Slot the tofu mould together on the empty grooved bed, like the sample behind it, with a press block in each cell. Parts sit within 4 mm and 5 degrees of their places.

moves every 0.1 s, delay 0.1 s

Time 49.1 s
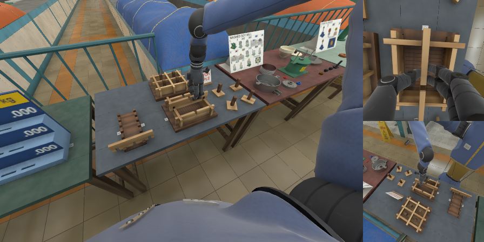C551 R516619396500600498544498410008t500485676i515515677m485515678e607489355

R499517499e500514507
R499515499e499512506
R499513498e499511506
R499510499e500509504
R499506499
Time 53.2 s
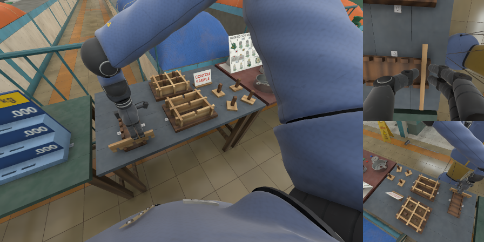C551 R443624334500600500543500410020t500478676i515521678m485521678e536490366

R499513500
R499520499
R499521499e493513505
R499515499
R500506498
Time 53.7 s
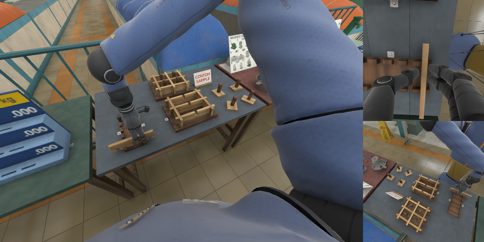C551 R443632334500600500543500410020t500478676i515521678m485521678e533495368

hold
hold
hold
Rt500504500i500495500m500495500
hold
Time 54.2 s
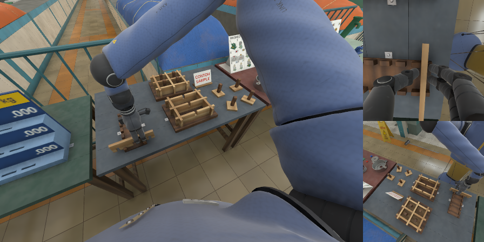C551 R443634334500600500543500410020t500478676i515521678m485521678e533496368

Rt500504500m500495500
Ri500499500m500499500
Rt500510496i500493497m500492497
Rt500520491i500484494m500484493
Rt500527486i500478490m500477489
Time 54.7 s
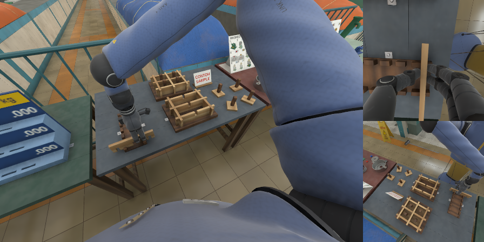C551 R443634334500600500543500410010t500484676i515516677m485516678e533496368

Rt500525487m500478490
R499493499t500525487m500477490
R499483499i500479491
R499470499
R499459499
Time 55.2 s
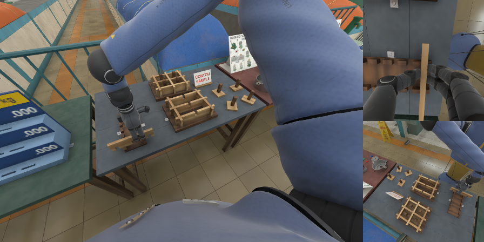C551 R443629334500600500543500410008t500485675i515515677m485515678e534494367

R505453503500502500500e521471487
R515453510500507500500e533472488
R528463518499514500500e545484494
R539479526499522500500e552497500
R544492530499527500500e554505502
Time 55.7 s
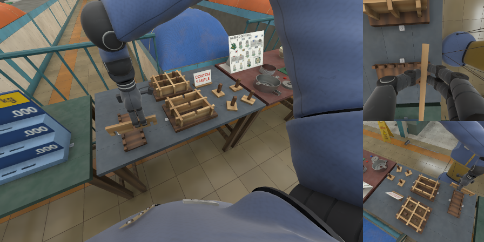C550 R452607340499600500529500404007t500485675i515515677m485515678e549481363

R542498528499528500500e550509502
R539499526499529499500e547511501
R536498524499529500500e544511499
R535498524499529500500e543510497
R535499524500529500500e541510496
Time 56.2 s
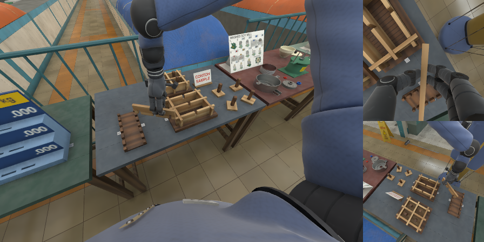C551 R472606354498600498480498402007t500485675i515515677m485515678e577485362

R536499524500529500500e541512495
R537499524500529500500e542512494
R539499526500529500500e542512492
R541499527500529500500e543513490
R541500527500527500500e540513489
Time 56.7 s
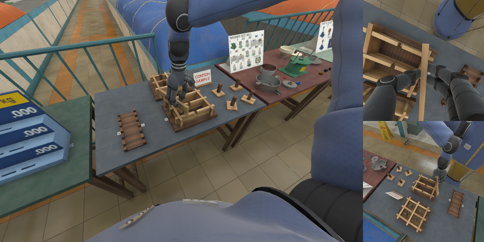C551 R493606369497600498432497427007t500485675i515515677m485515678e599490359

R541503527501522500500e534502485
R533506522501515500500e524494485
R522510515501509500500e515500492
R511510507
R504505502
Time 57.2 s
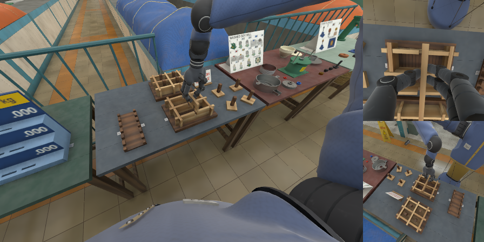C551 R512611382495600500410496457007t500485675i515515677m485515678e615492353

hold
hold
hold
R499498499
R499499500
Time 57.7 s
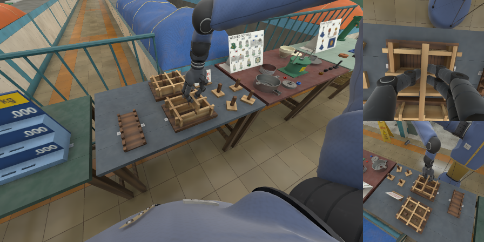C551 R513612383496600500410496457007t500485675i515515677m485515678e616493353

R499503500500500499500
R499508500499500498500
R499510500500500498500
R499510499
R499512498
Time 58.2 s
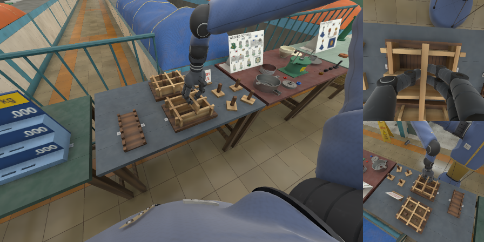C551 R513616383498600499410498457007t500485675i515515677m485515678e614494354

R500515499
R499517499e499511505
R499516499e500509504
R499515499e499511505
R500515499e500512505
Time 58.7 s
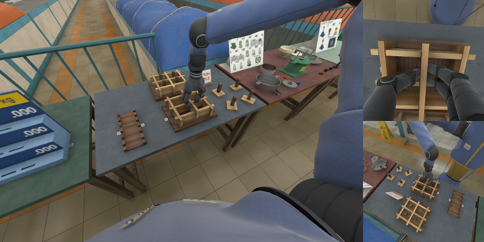C551 R513624383498600500410498457007t500485675i515515677m485515678e613499357

R500513499e500510504
R499508499t500524488i500480491m500478490
R499503499
hold
hold
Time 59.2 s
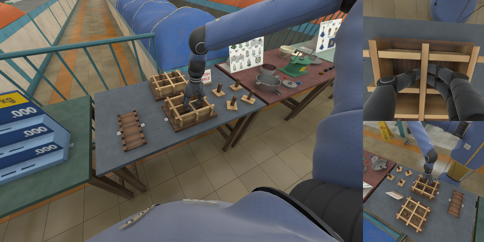C551 R513630383498600500410498457008t500485675i515515677m485515678e612502359

R499499499500500500500t500518492i500485494m500483493
Rt500506497i500495498m500494498
Rt500499500i500501500m500501500
Rt500498500i500502500m500502500
Rt500497500i500503500m500503500
Rt500497500i500504500m500504500
Rt500493500i500506500m500507500
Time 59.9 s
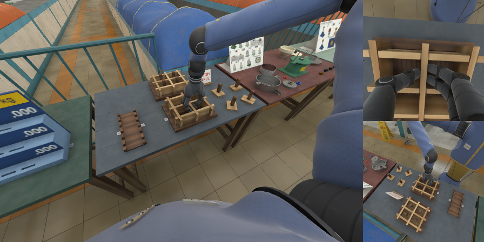C551 R513630383498600500410498457013t500482676i515517677m485518678e612502359

Rt500494501
Ri500504501
hold
R499496499t500499500
R499485499
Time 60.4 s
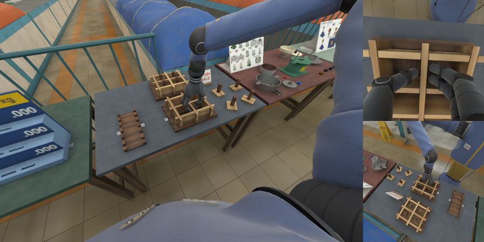C551 R513630383498600500410498457026t500475676i515524678m485524678e612502359

R502473499
R513462503500499500500
R526460507500498499500e523481478
R540470512500497499500e531489476
R551483515500496499500e538499475
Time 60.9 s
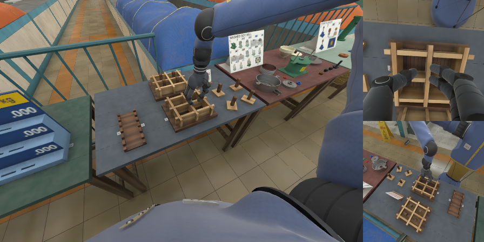C551 R519616385498600500411498455027t500474676i515524678m485525678e619495352

R557493517499496499500e538505476
R557497517500496499500e533507478
R558499518500495498500e533509478
R557499517501495498500e530510479
R558499517501496498500e528510479
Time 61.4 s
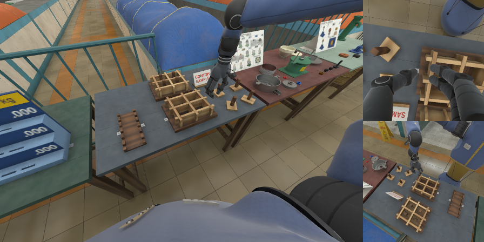C551 R546612394498600499414498449027t500474676i515524678m485525678e639497338

R558499517501496498500e526510480
R554502516501497498500e522511483
R549506515501497498500e518512487
R536512511e512512493
R522515506
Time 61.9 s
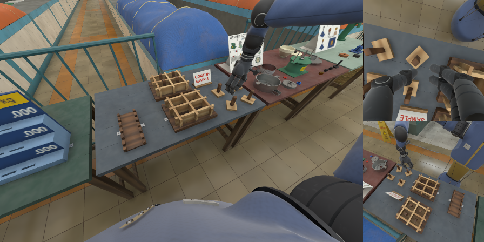C551 R579613405499600500419499442027t500474676i515524678m485525678e653502328

R509510503
hold
hold
hold
hold
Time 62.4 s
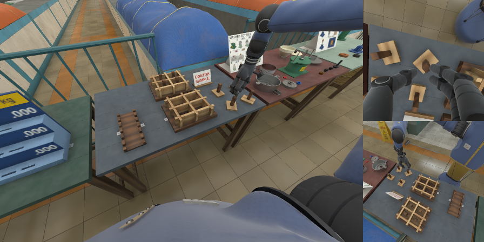C551 R585618407500600500419500442027t500474676i515524678m485525678e655505327

hold
R498505499
R497511498
R498515498500499500500
R499515499
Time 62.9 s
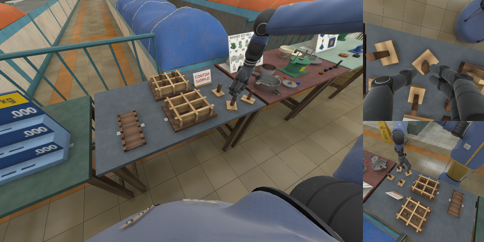C551 R585622406500600500419500442027t500474676i515524678m485525678e654506328

R499515499500500500500
R499513498
R499506499
hold
hold
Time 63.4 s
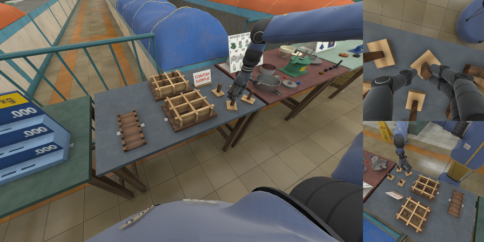C551 R585628406500600500419500441027t500474676i515524678m485525678e654510330

hold
hold
hold
R500498498
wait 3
Rt500504500i500494500m500495500
hold
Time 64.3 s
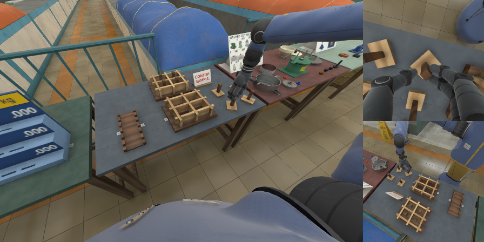C551 R585628406500600500419500441027t500474676i515524678m485524678e655510329

Rt500504500i500494500m500495500
Rt500504500i500495499m500495500
Rt500504500i500499499m500495500
Rt500505498i500495498m500496498
Rt500515493i500487495m500488495
Rt500519491i500484494m500485493
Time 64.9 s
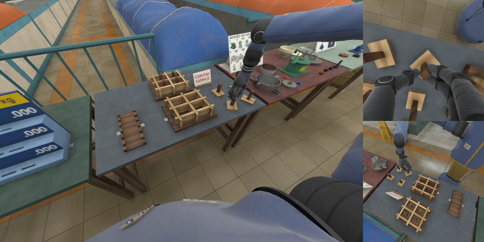C551 R585628406500600500419500441016t500479677i515518678m485519679e655510329

R499492499e498496500
R499482499t500518492i500484494m500485494e499492497
R498468499e500488494
R498456499e499485493
R494448497500501500500t500521490i500482493m500483493e496480493
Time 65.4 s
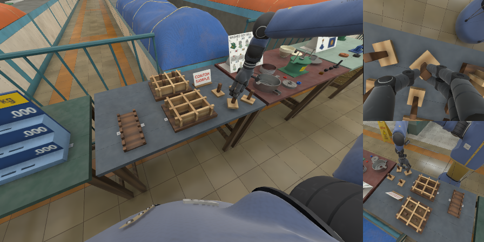C551 R585621406500600500419500441013t500481675i515516677m485517677e654506327

R485448494499503500500t500524489i500480492m500481492
R470457489499506500500t500526487i500478491m500479491
R454475484499512500500e482485511
R444489481499517500500e474478514
R440495479499520500500e472477515
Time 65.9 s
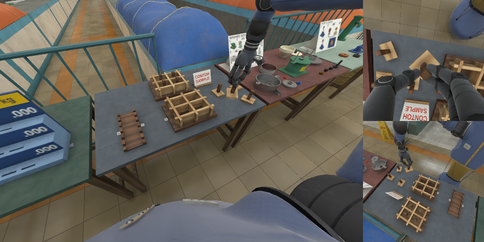C550 R573599402500600500413500450013t500482675i515516678m485517677e649495327

R441497478500522501500e474486517
R441499477500524502500e475495520
R442500478499524502500e474497521
R441499479499524502500e471497522
R439499478500524502500e469497522
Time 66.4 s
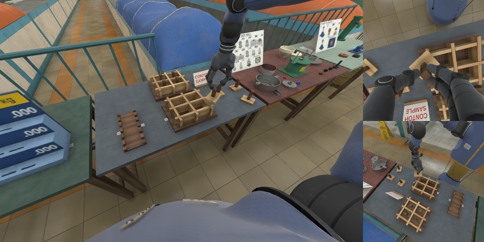C551 R542598391500600500401500490012t500482675i515516678m485517677e633486337

R441499478500522502500e468498522
R443500478499519502500e467500522
R446503480500515502500e466501521
R457508484500510501500e472504518
R470512488500506501500e480508515
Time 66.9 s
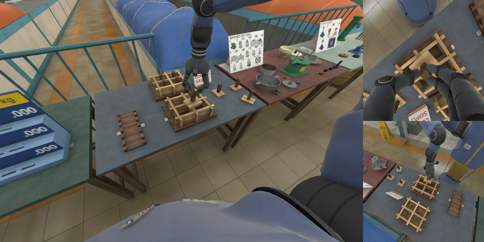C551 R511599379499600501404498527012t500482675i515516678m485517677e613483348

R483511493e492509510
Re499506505
hold
R499498499500500501500
hold
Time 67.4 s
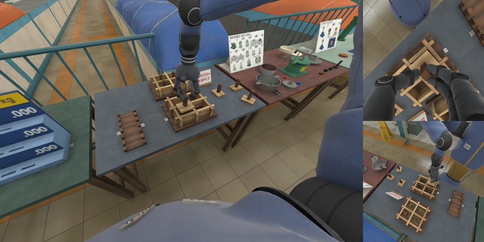C551 R503604376498600501405498533012t500482675i515516678m485517677e607485353

R499500499499500501500
R499502500498501502500
R500503500
R500504499499501501500
R499506498
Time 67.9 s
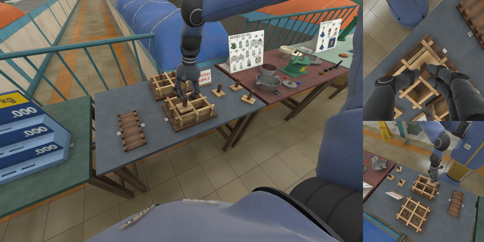C551 R503605376496600499406496534012t500482675i515516678m485517677e608487353

R499508499
R499511499
R499514499
R499517499e500511506
R500517499e500509505
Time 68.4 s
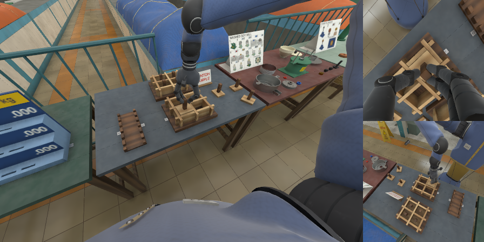C551 R503611376495600498406496534012t500482675i515516678m485517677e608491355

R499516499e500510505
R499515498e500511505
R499514498
R499510499
R500506499
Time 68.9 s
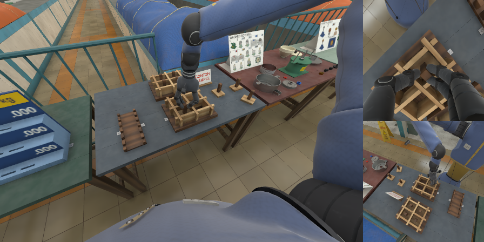C551 R503619376495600498406496534012t500482675i515516678m485517677e607495358

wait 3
R499499499t500513495i500489496m500489496
Rt500499500i500499500m500499500
Rt500499500i500501500m500501500
Rt500498500i500503500m500503500
Rt500497500i500504500m500504500
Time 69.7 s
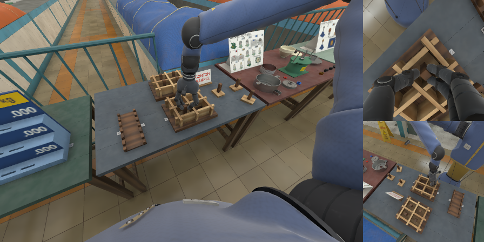C551 R503622376495600498406496534016t500479676i515517678m485518678e607497359

hold
hold
Ri500504500m500502500
R499491499t500499501m500502500
R500477499t500498501
R512469503501498500500e517485485
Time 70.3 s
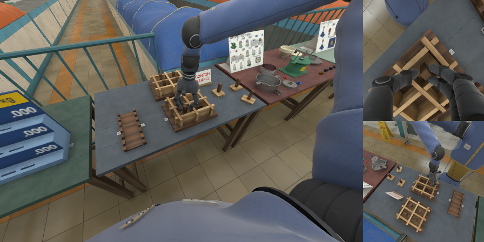C551 R503621376495600498406496534025t500476676i515523678m485523678e607496358

R531469511501497500500m500501500e530487478
R547478517500496499500t500499500e540495476
R556490520499495499500e541504477
R558496522500494499500e540507477
R559499522500493498500e537508478
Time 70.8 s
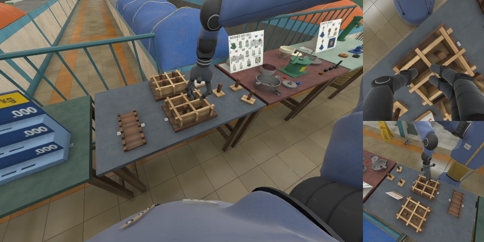C551 R522609384495600499404495528028t500474677i515524678m485524678e624492347

R560498521501493498500e534509478
R559499521501493498500e532509479
R559498521501492498500e528509480
R559499522501492498500e525509481
R560499522501492498500e522509482
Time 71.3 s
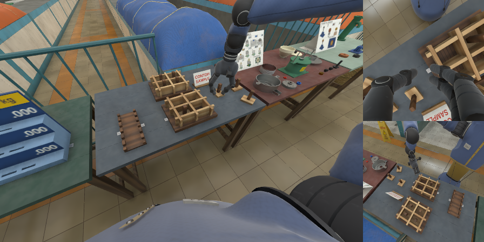C551 R554609396496600498401496515028t500474677i515524678m485525678e643496335

R559498522501492497500e520508484
R560499522501492497500e517508486
R559499521501493498500e514507488
R560498522501493498500e513507489
R559498522501494498500e510506492
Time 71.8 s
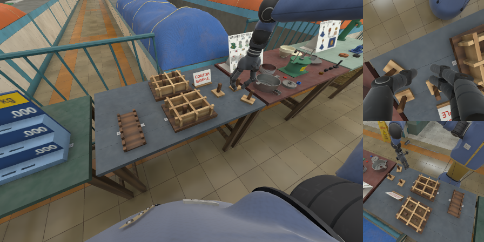C551 R584609408497600498400497501028t500474677i515524678m485525678e654500325

R557502521501495498500e507507495
R555506520501495497500e505508498
R543512516501496498500e503510502
R526518510501498498500e502511504
R512516504e501509504
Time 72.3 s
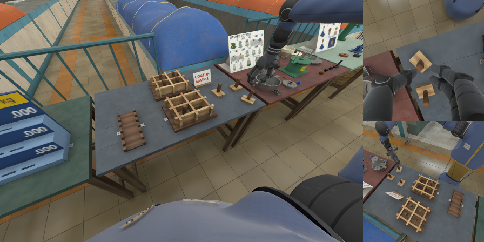C551 R617613420498600498401498490028t500474677i515524678m485525678e658504322

R503507501
hold
hold
hold
hold
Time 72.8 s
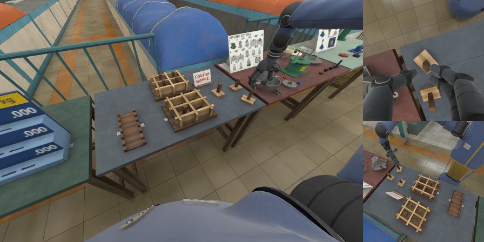C551 R620617421500600499401500489028t500474677i515524678m485525678e659506322

R497505499501499500500
R495512499
R496516499
R498517500
R499516499e502515505
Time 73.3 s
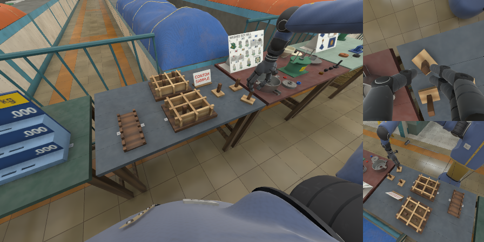C551 R619622422500600500401500488028t500474677i515524678m485525678e659508323

R500514498e504519504
R500507499e504515502
hold
R498497499
hold
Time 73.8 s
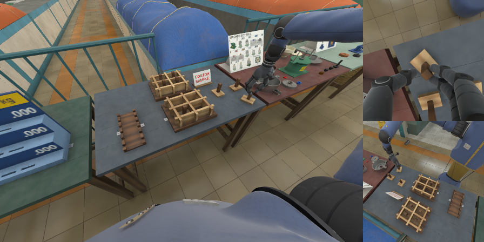C551 R619629422500600500401500488028t500474677i515524678m485525678e660514324

hold
hold
Rt500505500i500495500m500495500
hold
Rt500505500i500495500m500495500
Rt500505500i500494500m500495500
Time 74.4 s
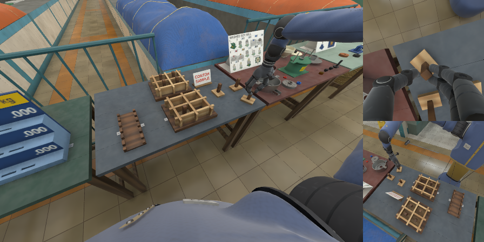C551 R619629422500600500401500488021t500478677i515522678m485521678e660514324

Rt500501500i500499500m500499500
Rt500509496i500492497m500494497
Rt500518492i500486494m500487495
Rt500523489i500481492m500483493
R499492499t500518492i500485494m500487495
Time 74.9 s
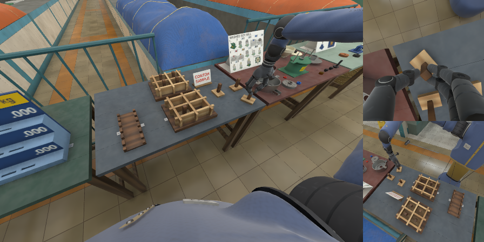C551 R619629422500600500401500488014t500482676i515518678m485518677e660514324

R499481499t500519492i500484494m500486495
R499468498t500518492
R499456499e496484497
R498446499t500521491i500482493m500483494e494479497
R496440499t500524489i500480492m500481493e492477498
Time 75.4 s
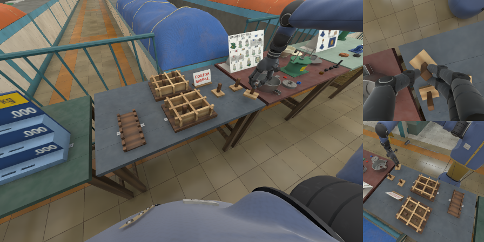C551 R619614422500600501401500489013t500482675i515518678m485517677e660510322

R485447496499497500500t500526487i500477490m500479491e489478501
R465462493499494500500e486481506
R449476491499491499500e480475509
R442489489499489499500e477474511
R439495488500487500500e478482513
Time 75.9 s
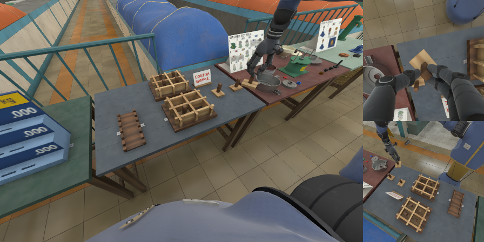C551 R603593419500600500402500478013t500482675i515518678m485517677e654497322

R440498488499486501500e480490515
R441499488499485501500e479492517
R439499488500483501500e478492518
R438499487500482501500e476492519
R439498488499482502500e474492519
